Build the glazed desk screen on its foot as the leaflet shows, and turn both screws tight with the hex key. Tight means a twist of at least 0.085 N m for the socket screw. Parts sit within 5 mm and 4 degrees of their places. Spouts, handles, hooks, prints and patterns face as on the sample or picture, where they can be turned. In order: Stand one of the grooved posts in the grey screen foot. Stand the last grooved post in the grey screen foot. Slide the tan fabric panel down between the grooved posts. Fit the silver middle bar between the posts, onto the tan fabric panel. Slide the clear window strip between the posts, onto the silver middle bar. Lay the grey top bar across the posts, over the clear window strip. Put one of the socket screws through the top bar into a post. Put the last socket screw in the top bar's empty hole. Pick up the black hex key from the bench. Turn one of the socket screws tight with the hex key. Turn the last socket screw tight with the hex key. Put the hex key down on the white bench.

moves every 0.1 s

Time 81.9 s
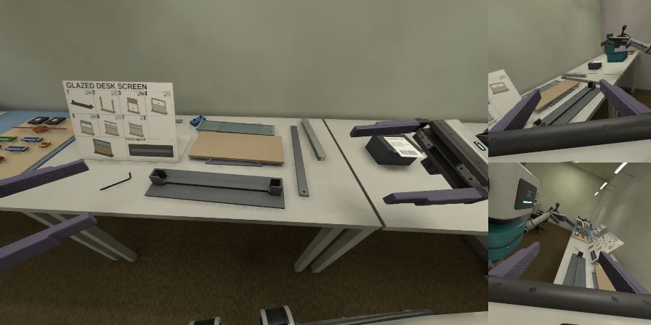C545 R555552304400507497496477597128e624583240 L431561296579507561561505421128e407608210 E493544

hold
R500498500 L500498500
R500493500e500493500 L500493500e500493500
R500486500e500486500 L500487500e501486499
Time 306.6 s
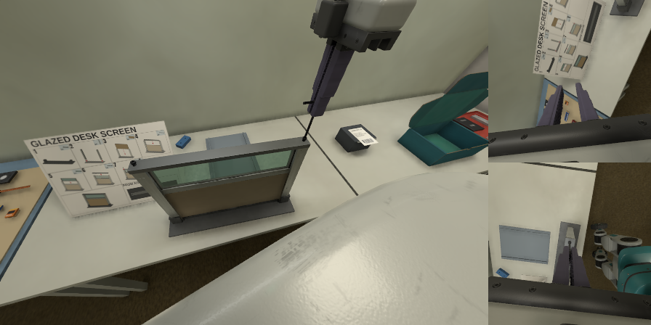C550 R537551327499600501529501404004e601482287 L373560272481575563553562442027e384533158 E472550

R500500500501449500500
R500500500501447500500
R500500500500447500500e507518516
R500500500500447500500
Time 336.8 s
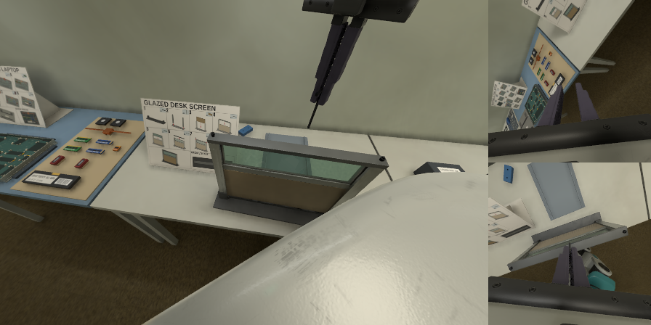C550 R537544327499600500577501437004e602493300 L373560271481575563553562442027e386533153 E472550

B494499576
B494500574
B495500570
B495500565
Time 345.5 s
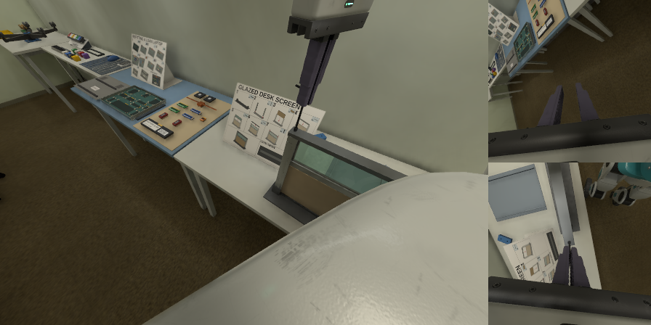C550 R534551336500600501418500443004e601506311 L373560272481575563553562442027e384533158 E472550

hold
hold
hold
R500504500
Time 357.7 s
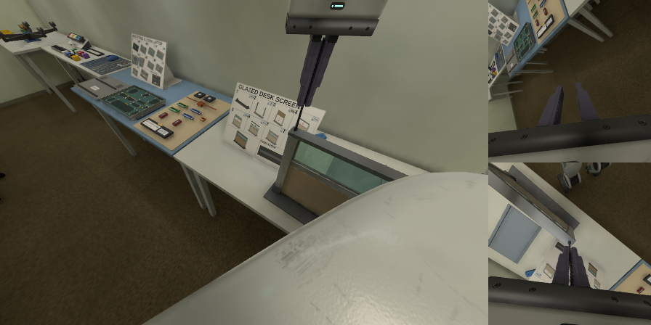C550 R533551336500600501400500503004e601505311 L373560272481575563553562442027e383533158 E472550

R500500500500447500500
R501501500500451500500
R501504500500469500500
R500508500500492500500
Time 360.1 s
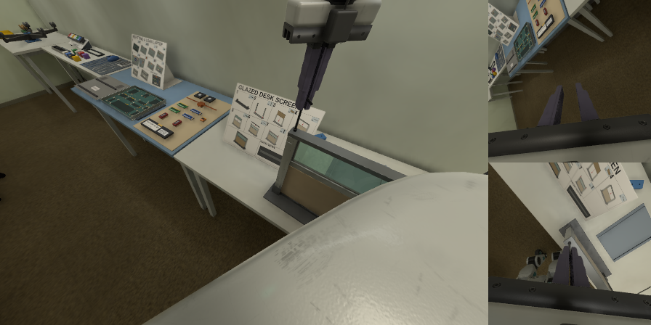C550 R533553336500600500600500504004e599491301 L373561272481575563553562442027e384533158 E472550

R501503500500556500500e499494494
R501503500500556500500
R500503500500555500500e496489492
R500503500500555500500
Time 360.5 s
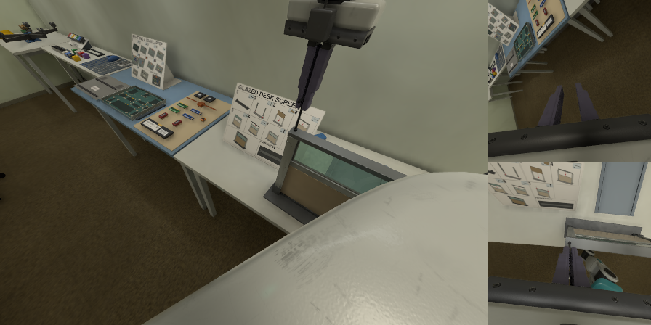C550 R533553336499600501570501428004e598487298 L373561272481575563553562442027e384533158 E472550

R501503500500556500500
R501503500500552500500
R500503500500533500500
hold
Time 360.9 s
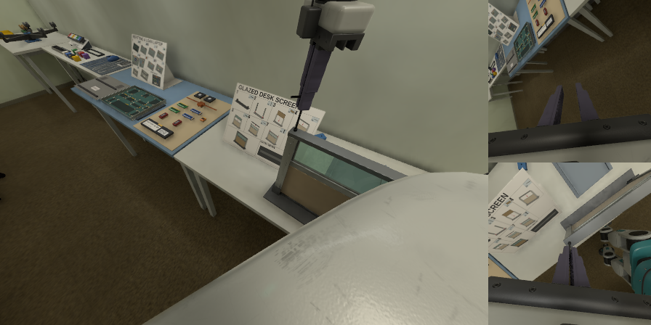C550 R533553336500600501509501400004e595481293 L373561272481575563553562442027e384533158 E472550

hold
hold
R501498500
R501495500500497500500e503503501
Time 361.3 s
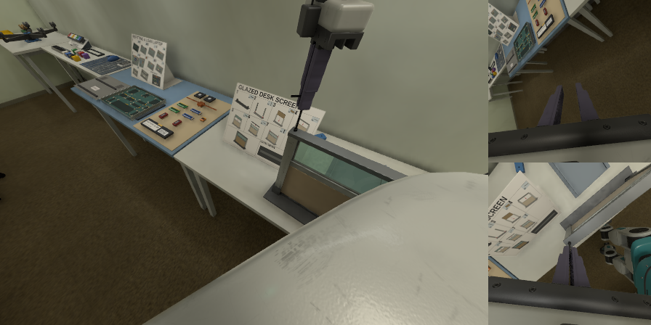C550 R534553336500600501508501400004e595481292 L373561272481575563553562442027e384533158 E472550

R500495500500478500500e506509507
R500498500499458500500
R499499501499449500500
R499500501500447500500
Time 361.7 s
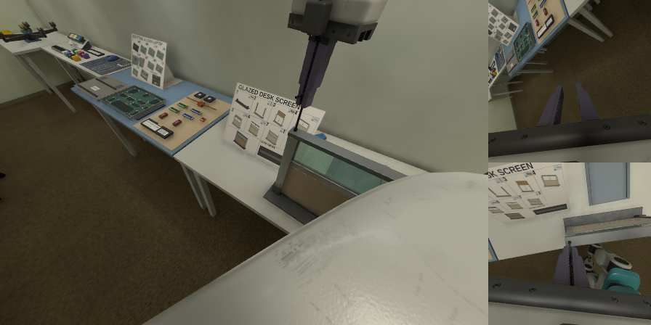C550 R533552336500600500565500424004e597485296 L373560272481575563553562442027e384533158 E472550

R500500500500447500500
R500500500500447500500e506516511
R500500500500447500500
R500500500500447500500
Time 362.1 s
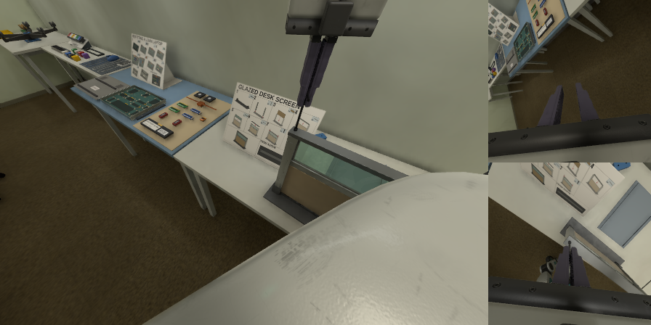C550 R533551336500600500600500495004e599491301 L373560272481575563553562442027e384533158 E472550

R499500500500447500500
R499500500499447500500
R500500500499447500500e502511509
R500500500500447500500
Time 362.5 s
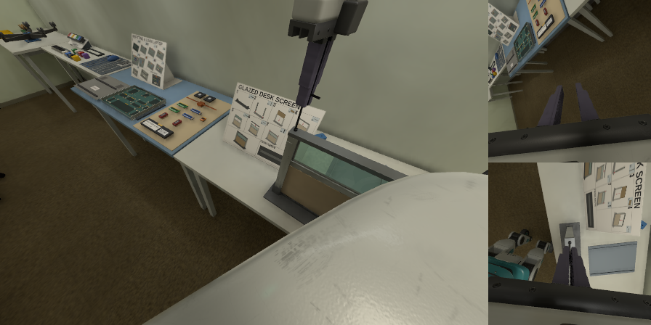C550 R533551336500600500572500570004e600496304 L373560272481575563553562442027e384533158 E472550

R500501499500447500500
R500500499500447500500
R500500500499447500500e500509507
R500500500499447500500
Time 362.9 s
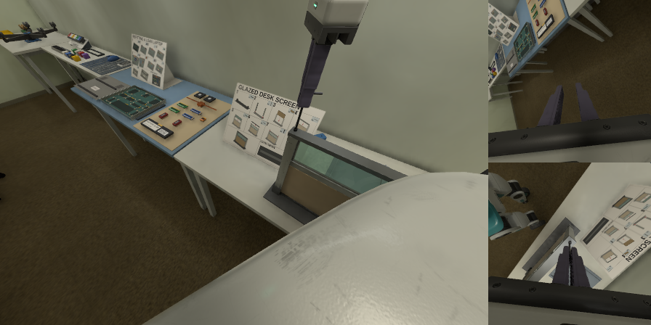C550 R533552336500600500499500600004e600499307 L373561272481575563553562442027e384533158 E472550

R500500500500447500500
R500500499500447500500
R500500499500447500500e500508505
R500500500500447500500
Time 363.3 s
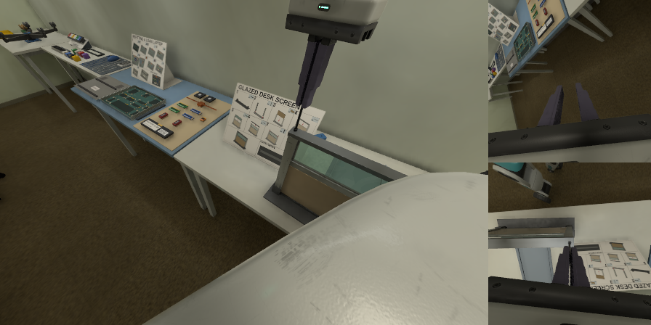C550 R533551336500600501426500568004e601502309 L373561272481575563553562442027e384533158 E472550

R500500501500447500500
R500500500500447499500e499507505
R500500500500447499500
R500500500500447500500
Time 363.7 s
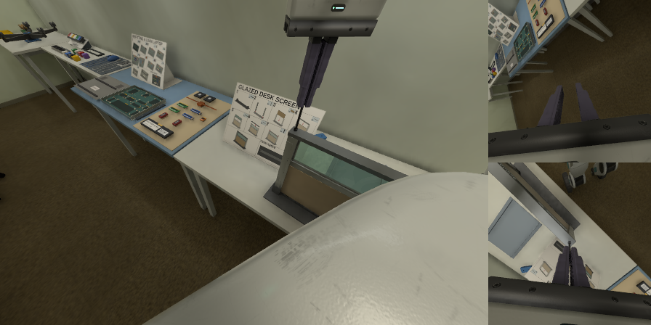C550 R533551336500600501400500493004e601505311 L373560272481575563553562442027e384533158 E472550

R500500500500447500500
R501501500500450500500
R500505500500469500500e501507503
R500508500500492500500e501507503
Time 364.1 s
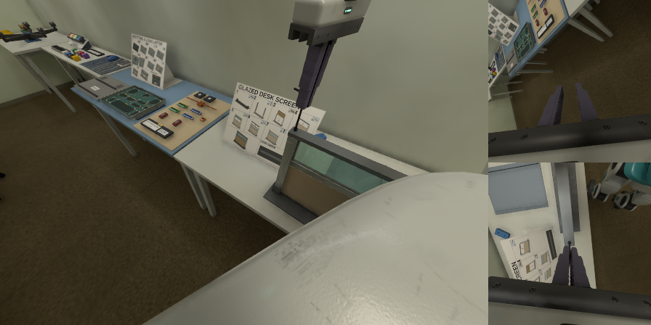C550 R533553336499600501420500440004e601507312 L373560272481575563553562442027e384533158 E472550

R500506500500514500500
R500503500500531500500
R500503500500544500500
R500503500499552500500e499496498
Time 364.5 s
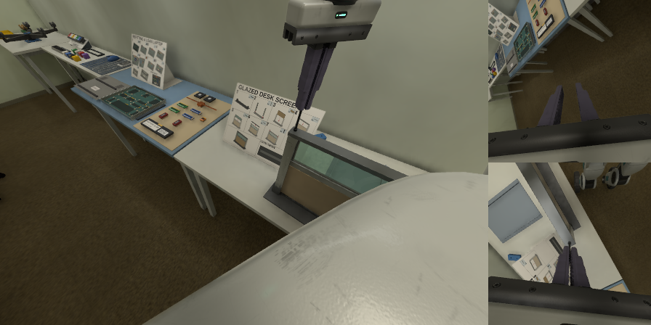C550 R533553336500600502401500487004e601506311 L373561272481575563553562442027e384533158 E472550

R500503500499555500500
R500503500500555500500
R500503500500556500500e500496498
R500503500500556500500
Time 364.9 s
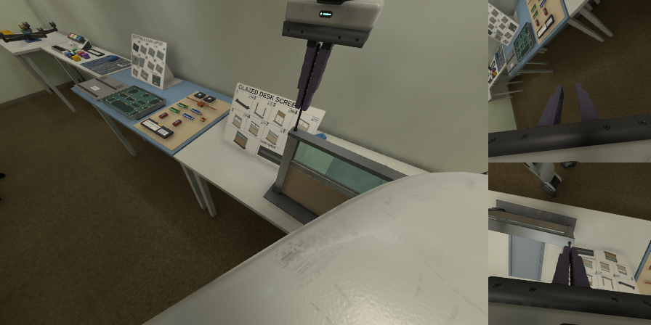C550 R533553336500600501417500556004e601504310 L373560272481575563553562442027e384533158 E472550

R500503501500556500500
R500503500499555500500
R500503500500555501500e501496497
R501503500500556500500
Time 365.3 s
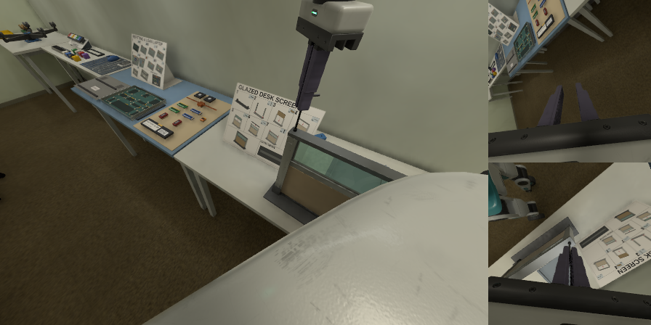C550 R533553336500600501496499600004e601501308 L373561272481575563553562442027e384533158 E472550

R501503500500556500500
R500503500500556500500e500495495
R500503500500556500500
R500503501500556500500
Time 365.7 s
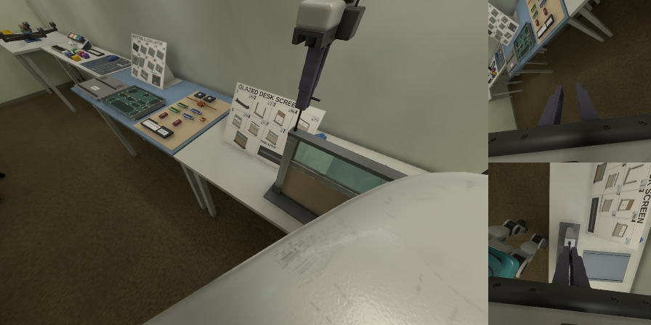C550 R533553336500600500572500569004e600498306 L373560272481575563553562442027e384533158 E472550

R501503501500555501500e500493495
R501503500500555501500
R500503500500556500500
R500503500500556500500e498491493
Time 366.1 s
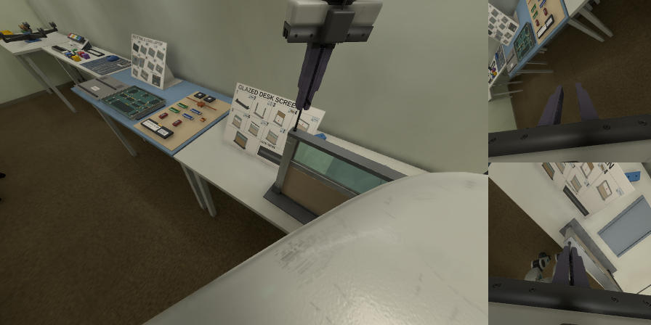C550 R533553336500600500600500493004e600494303 L373561272481575563553562442027e384533158 E472550

R500503500500556500500
R501503500500556500500
R501503500500556500500e497489491
R501503500500556501500
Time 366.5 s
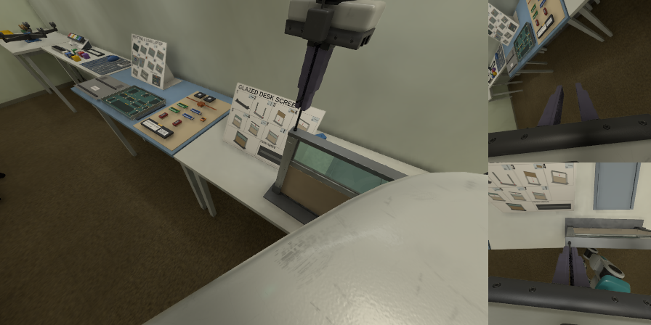C550 R533553336499600501562501421004e599489299 L373560272481575563553562442027e384533158 E472550

R501503500500555501500
R500503500500552500500
R500503500499533500500
R500503500499512500500
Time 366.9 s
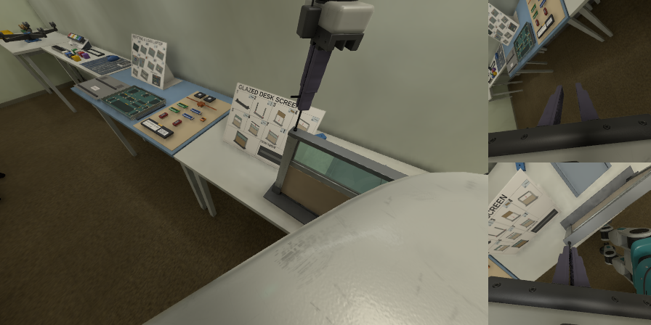C550 R534553336499600501507501400004e597483294 L373560272481575563553562442027e384533158 E472550

R501503501
hold
hold
R500499500
R500495500500497500500
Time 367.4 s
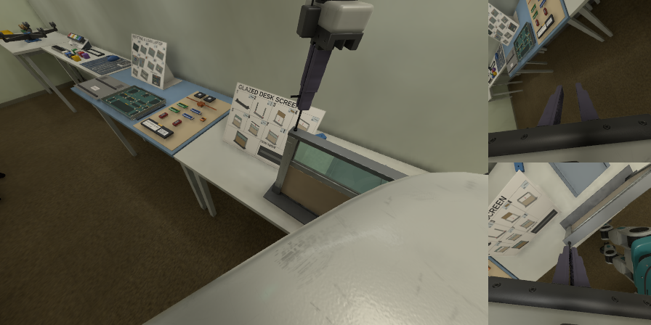C550 R534553336499600500507500400004e596483294 L373560272481575563553562442027e384533158 E472550

R500494500500478500500e504507506
R500497500500458500500e507514512
R500500501500449500500
R500500501500447500500
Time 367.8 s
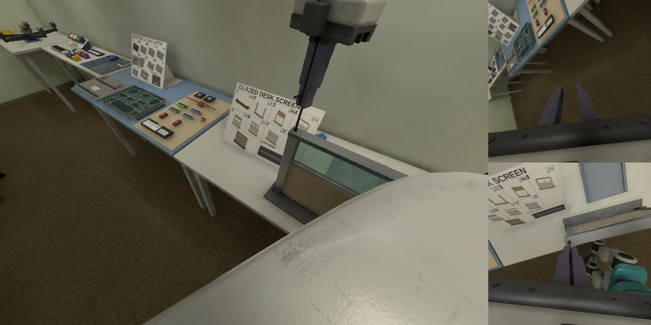C550 R533552336499600500557501418004e598487298 L373560272481575563553562442027e383533158 E472550

R500500500500447500500
R500500500500447500500e504514511
R500500500500447500500
R500501501500447500500
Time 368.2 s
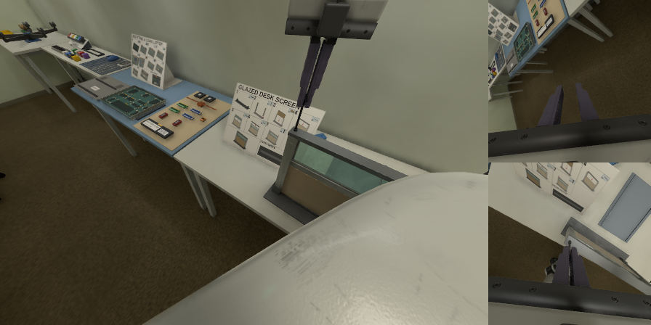C550 R533552336499600500597501475004e600493302 L373560272481575563553562442027e384533158 E472550

R499500500500447500500
R499500500500447500500e501510508
R500500500500447500500
R500500500499447500500
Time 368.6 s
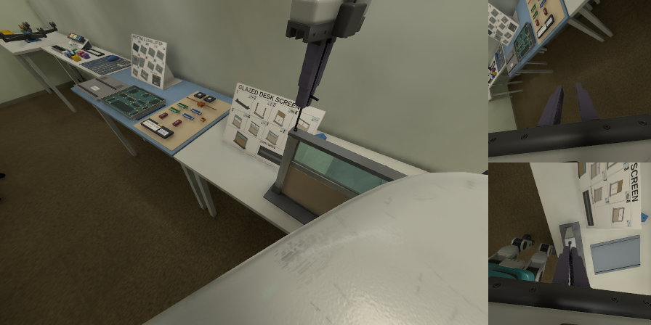C550 R533552336500600500579500562004e600497305 L373560272481575563553562442027e384533158 E472550

R500500499499447500500
R499500499500447500500e500509507
R500500499500447500500
R500500500500447500500
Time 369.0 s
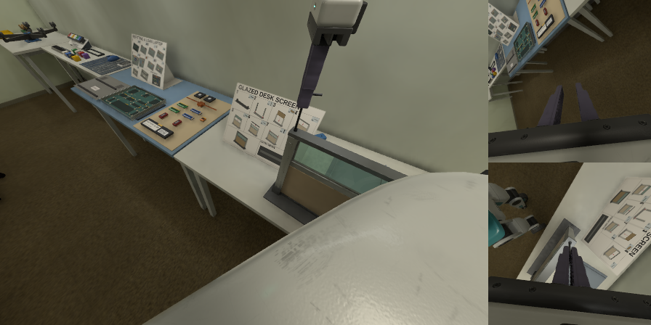C550 R533552336500600500509500600004e601500308 L373561272481575563553562442027e384533158 E472550

R500500500500447500500
R500500500500447500500e500508505
R500500500500447500500
R501501500500447499500
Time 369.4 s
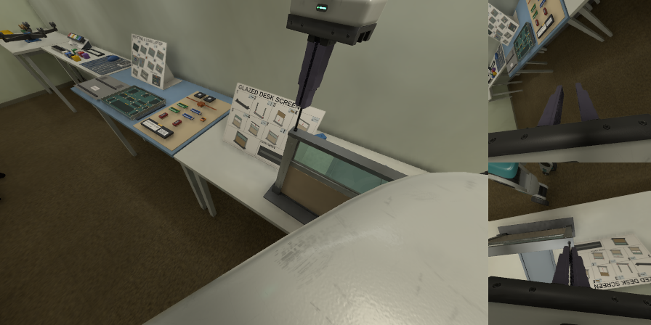C550 R533552336500600501434500575004e601503309 L373561272481575563553562442027e384533158 E472550

R500500499500447499500e500507504
R500500499500447500500
R500500500499447500500
R500500501500447500500
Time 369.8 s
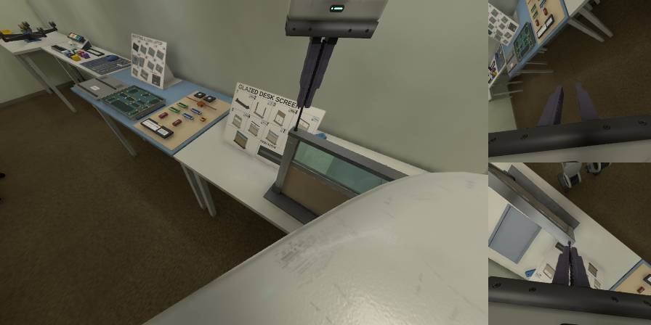C550 R533551336500600501400500503004e601506311 L373560272481575563553562442027e383533158 E472550

R500500500500447500500
R501501500500450500500
R500504500500469500500
R500508500500492499500
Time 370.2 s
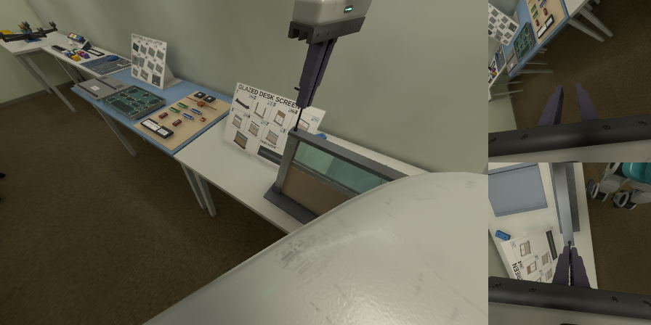C550 R534552336499600501420500440004e601507311 L373560272481575563553562442027e383533158 E472550

R500506500500514499500
R500505500500531500500
R500503500500544500500
R500503500500552500500
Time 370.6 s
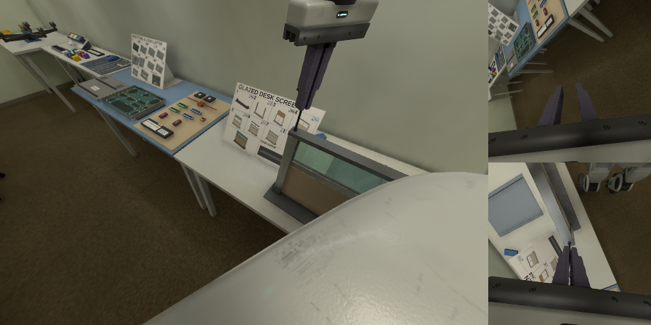C550 R533553336500600501403500477004e601505311 L373560272481575563553562442027e383533158 E472550

R500503500500555500500
R500503500500555500500e500496498
R500503500500555501500
R500503500500556501500
